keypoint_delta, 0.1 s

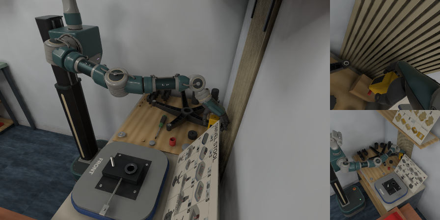R 238 525 647, -2 99 -11, 96 -2 -29, 61, tips 18 9 124, 21 85 126, 4 85 126, -12 84 121, -28 100 105. Base. Camera 1429, 1 57 82, 100 -2 0

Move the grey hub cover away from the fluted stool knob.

R500500500504499499496499501t498500500i500499500m500500500r500501500l500499501 B500500500
